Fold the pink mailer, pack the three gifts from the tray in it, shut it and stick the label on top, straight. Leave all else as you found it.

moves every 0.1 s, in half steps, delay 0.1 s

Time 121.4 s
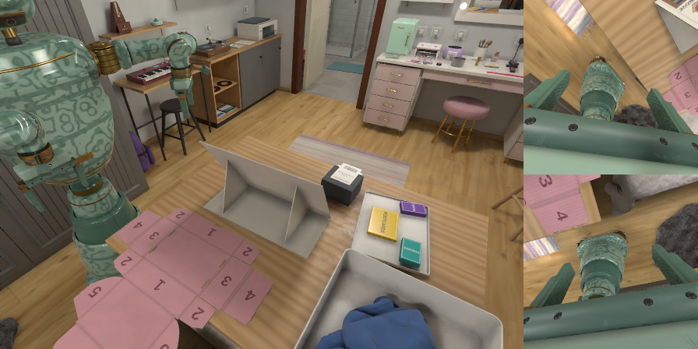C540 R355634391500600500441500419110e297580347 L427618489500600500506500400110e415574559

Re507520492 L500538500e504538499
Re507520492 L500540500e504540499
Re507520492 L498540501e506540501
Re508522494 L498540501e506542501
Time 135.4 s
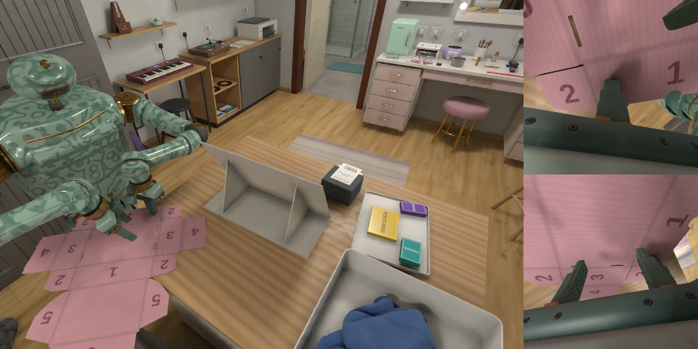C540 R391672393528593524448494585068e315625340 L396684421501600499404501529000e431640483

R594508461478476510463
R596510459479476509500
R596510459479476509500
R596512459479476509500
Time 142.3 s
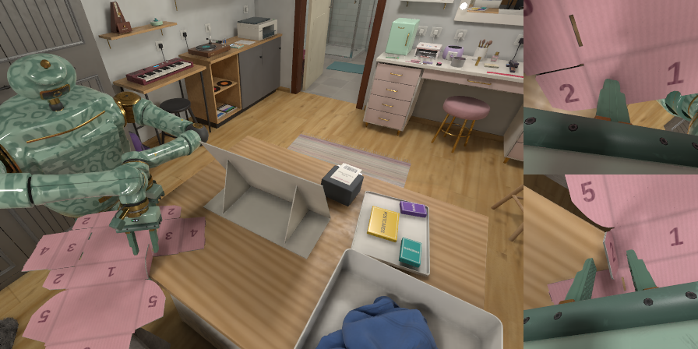C540 R409672367503596472401500488040e341603359 L396684421500600500404500530000e431640483

R498550484506500501494
R500534490
R501518494500500500494
hold
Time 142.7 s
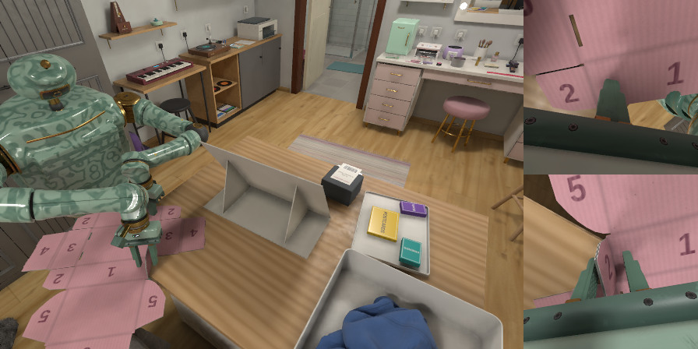C540 R409679365503597474401500488028e341608357 L396684421500600499404500530000e431640483

R502502499500500500494
hold
R502502499500500500494
hold
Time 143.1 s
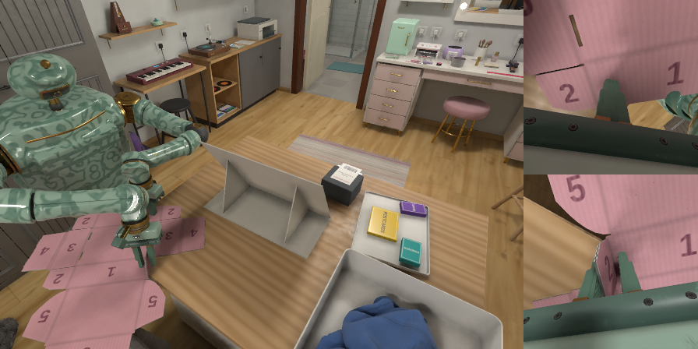C540 R409679365503597474401500488016e341608357 L396684421500600499404500530000e431640483

R500500500500500500494
hold
R502500499500500500497
hold
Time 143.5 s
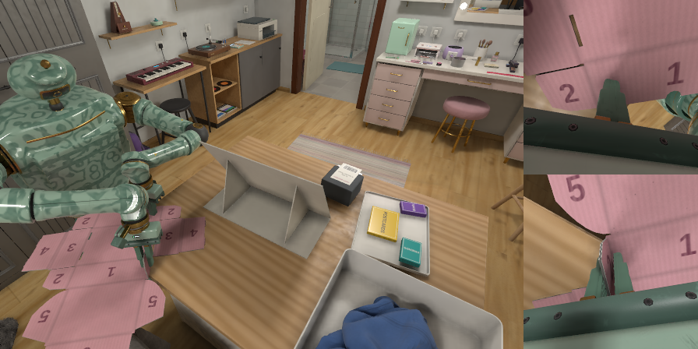C540 R409679365503596474401500488004e341608357 L396684421500600499404500530000e431640483

R502502499500500500497
hold
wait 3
R502502499501500502504
hold
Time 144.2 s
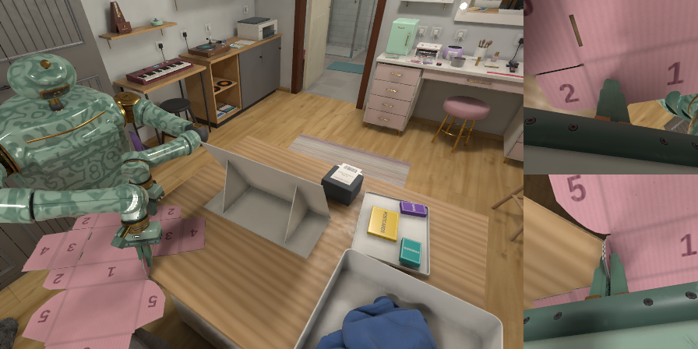C540 R409679365503596474401500488002e341608357 L396684421500600499404500530000e431640483

hold
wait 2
L501508502
L501488504501496502500
L496466521500486500500e512470511
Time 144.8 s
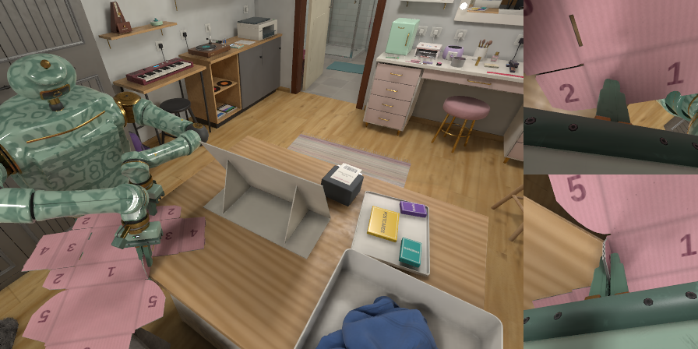C540 R409679365503597474401500488002e341608357 L396684421500600500404500529000e431640483

R500500500 L487446538500476500500e516452520
R502500509499494498500 L460452555500470500500e514448517
R502500519499484498500 L432468562500470500500e508448507
R502500532500476500500 L412484563503470500500e501458489
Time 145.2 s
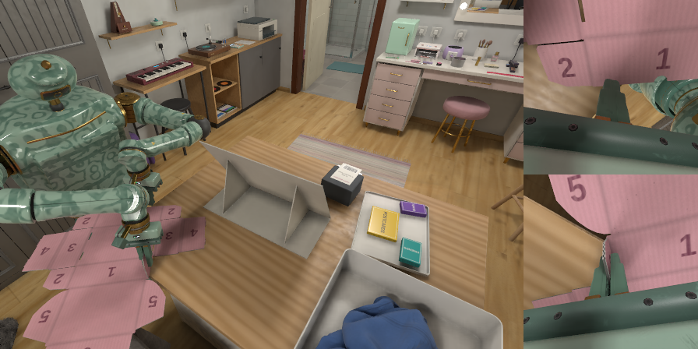C540 R410679366504596474401500485002e341607357 L390674429500600499401500513000e434629486

R504500543503470500500 L407492559503470500500e494462474
R508502558503464500500 L422498550501470502500e490468472
R507500553500468500500 L443498538501472502500e491474476
R507502553500468500500 L468498521501482502500e493486485
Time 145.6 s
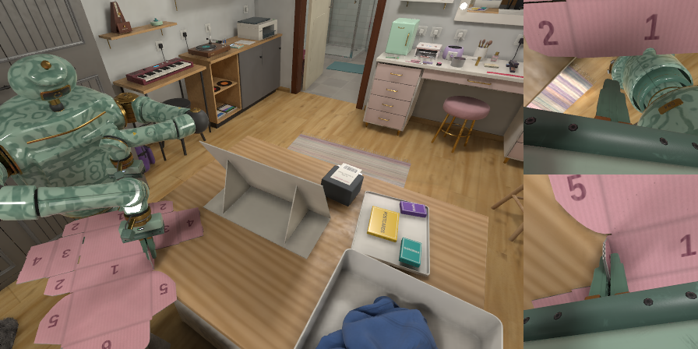C540 R410679373508597475405500467003e342607358 L375673439500600499400500494000e433624482

R508502552502470499500
R512500557503468500500
R516500559501468502500
R519500562500468500500
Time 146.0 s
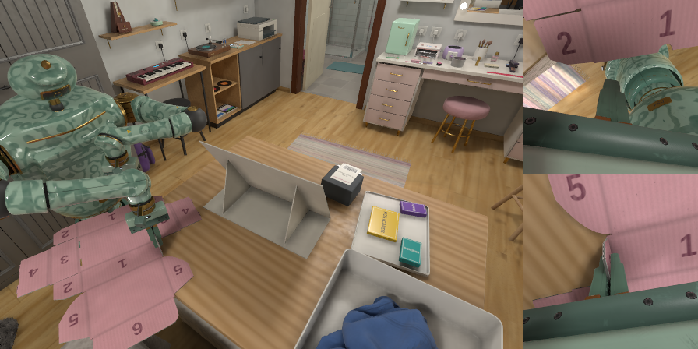C540 R413679386514597479417500444003e346606362 L371673442500600500401500486000e432622480

R523500564500470500500e524510527
R530500563500474500500
R538500557502478499500
R546500551502480499500
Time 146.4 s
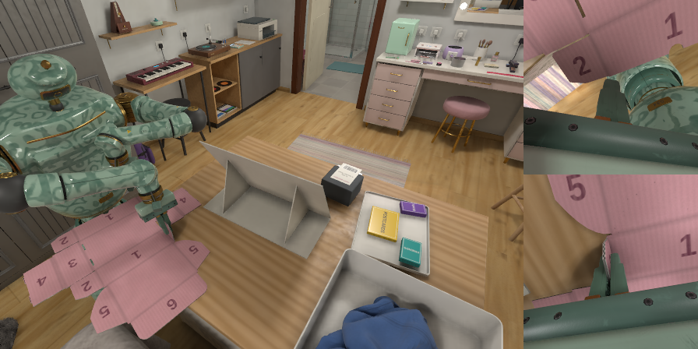C540 R418679399518597482430499428002e352608370 L371673442500600500401500487000e432622480

R549500545500484500500 L498500501
R551500541500490500500
R547500537502494499500
R540500527502496499500
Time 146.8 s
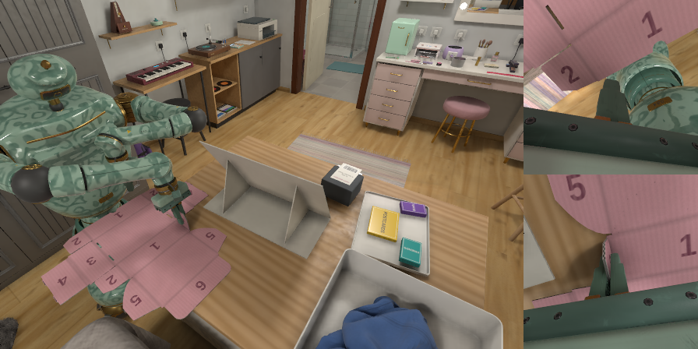C540 R427679407520597484437499422002e357610378 L371673442500600500401500487000e432622480

R529500520
R516500510
R505500503
hold
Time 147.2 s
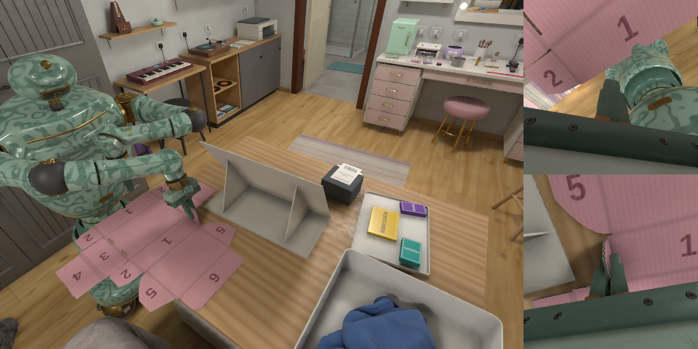C540 R434679412520597484439500421002e361612385 L371673442500600500401500487000e432622480

hold
R507500502500498500490
R512500506
R513500507
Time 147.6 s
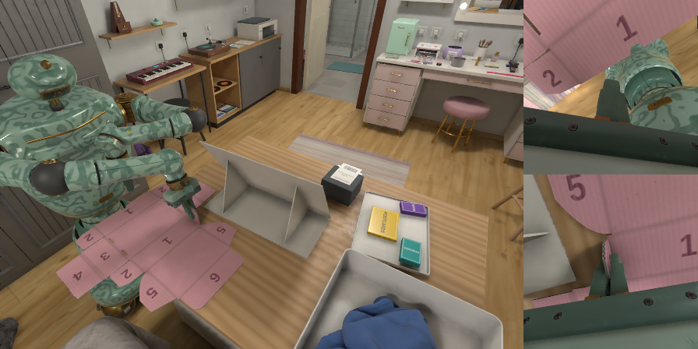C540 R435679412520597485439500420002e361612387 L371673442500600500401500487000e432622480

R513500507
hold
R502498503499500498528
R501490504
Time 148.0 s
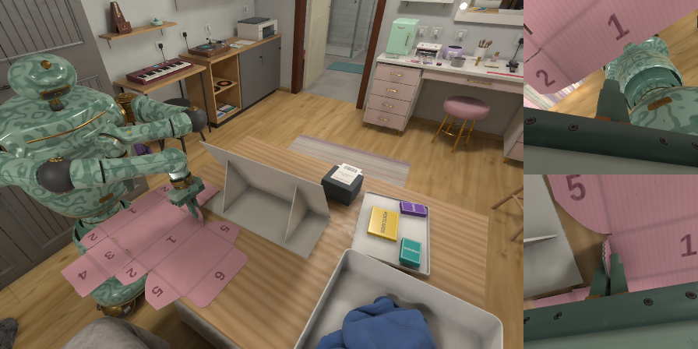C540 R437679413520597485440500420002e362613389 L371673442500600500401500487000e432622480

R499476506
R495444509
R489420512
R485430510
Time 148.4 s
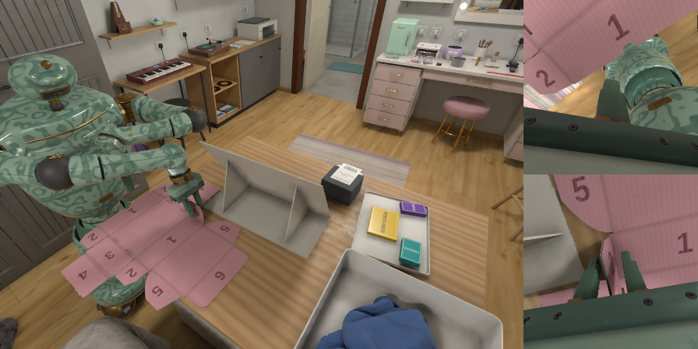C540 R437671414521596484439500420030e361607389 L371673442500600500401500487000e432622480

R481458502501502502500
R475478492503506500500
R469486484504512502500
R463492479507522502500
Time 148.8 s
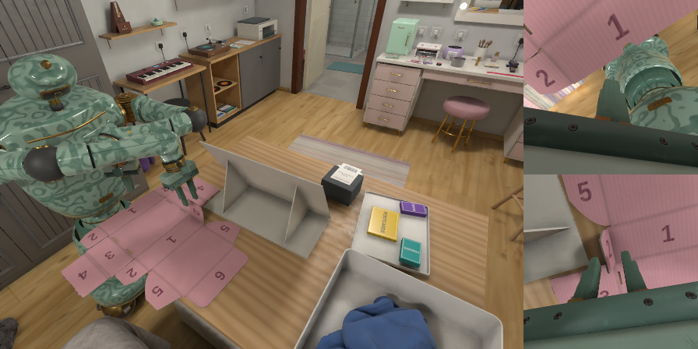C540 R432663414521597485437501422030e358601385 L371673442500600500401500487000e432622480

R463500476511532501500
R464506475511538501500
R464510475512538503540
R464510475512538503540
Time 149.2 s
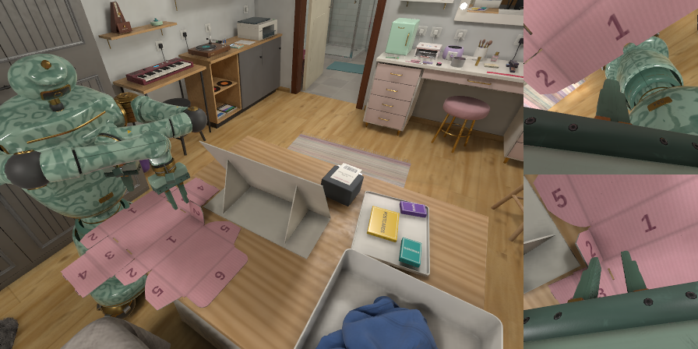C540 R425663409516598488421505439033e354601377 L371673442500600500401500487000e432622480

R466508473514538502540
R468508472514538502526e478518456
R468510472512538503500
R469510471512538503500
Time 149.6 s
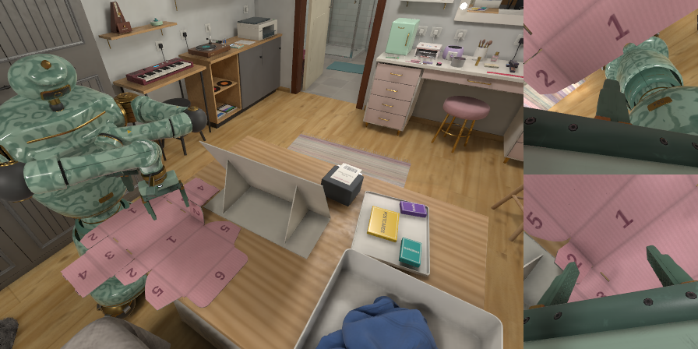C540 R418665403513599494407509463096e349604367 L371673442500600500401500487000e432622480

R469510471512538503500
R469510471512538503500
R469510471512538503500
R471510470511538501500
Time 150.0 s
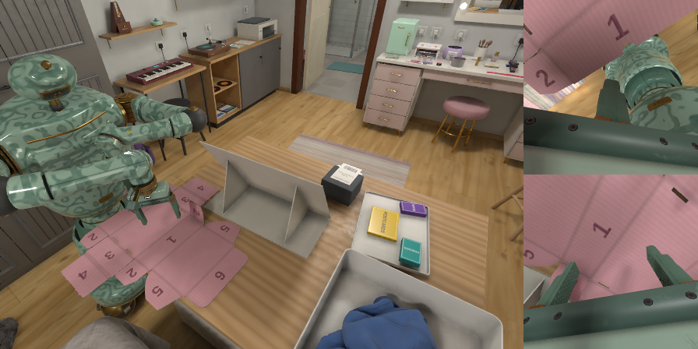C540 R413667398510599499401510488096e345606361 L371673442500600500401500487000e432622480

R469512468511536501500
R469512468514536502500
R471510470514538502500
R472514471512538503500
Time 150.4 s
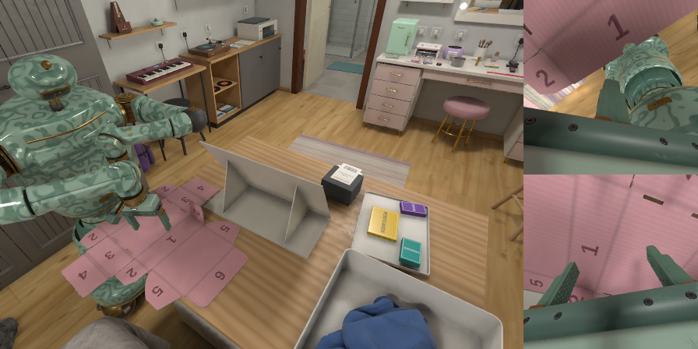C540 R406670390510599506402508519096e336611352 L371673442500600500401500487000e432622480

R475516472512538503500
R476524473512538503500
R478528476511538501500 L500504503
R483534483511536501500 L503526510
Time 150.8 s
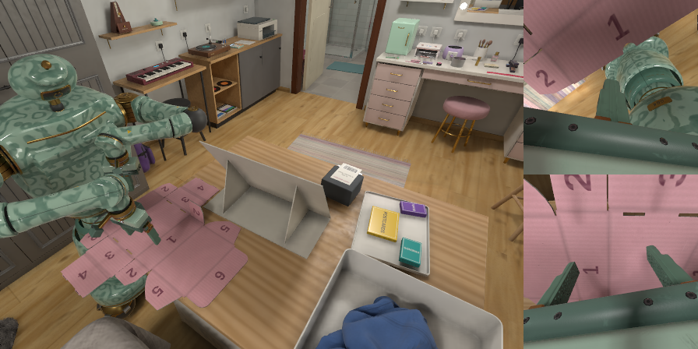C540 R401674384511599513411504546096e328617346 L371673442500600500401500487000e432622480

R488536489511532501500 L508550517
R493534495506520501500 L507558515500502500500
R496526498 L503550510e498550514
R497520500500500500500 L501528504e499532508
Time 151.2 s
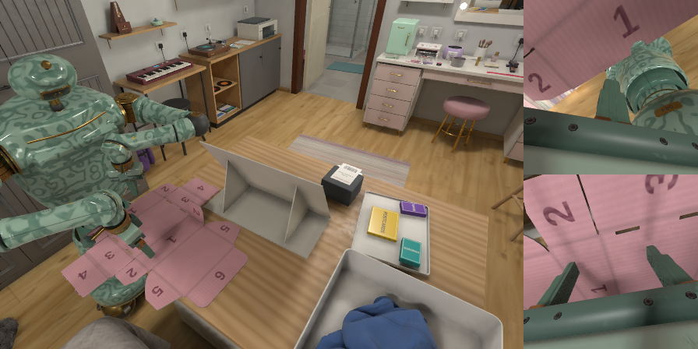C540 R399682382513598516422500562096e325622344 L372683444500600500401500487000e433632484

R498518501 Le498512504
R500514500
R500516500
L500500500
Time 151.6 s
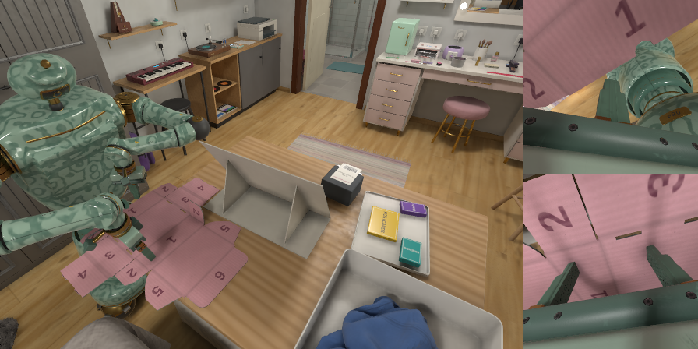C540 R399683382513598516422500562096e325623344 L372685445500600500401500487000e433633485

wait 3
R500518500
hold
hold
L505500493
L507498487
L508498488
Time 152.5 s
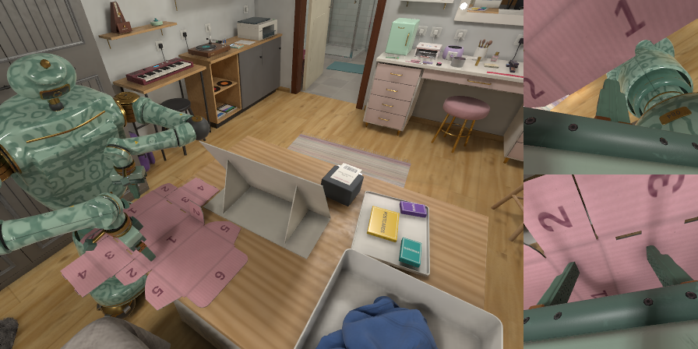C540 R399683382513598516422500562096e325623344 L373685444500600500401500487000e433633484

L508498491
L506494495
L505486496
L506478495
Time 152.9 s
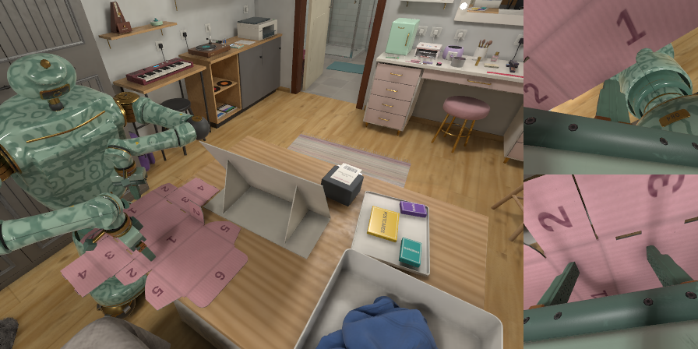C540 R399683382513598516422500562096e325623344 L374684443500600500401500487000e433632484

R500520500 L508470494
L510464490
L513460487e503470500
L517460483e502472503
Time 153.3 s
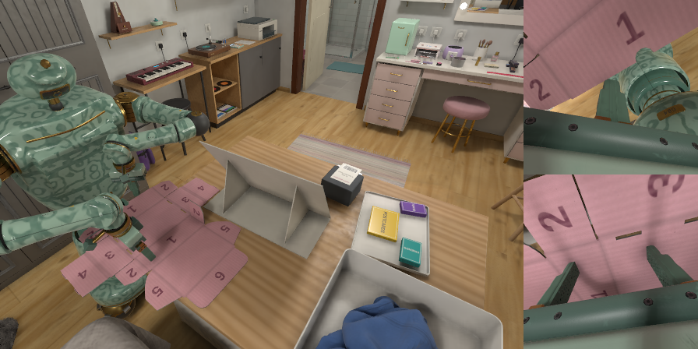C540 R399683382513598516422500562096e325623344 L375678442499600501401499487000e433626484

L522462480e504472505
L525464477e502474506
L527468476e502480506
L530478476
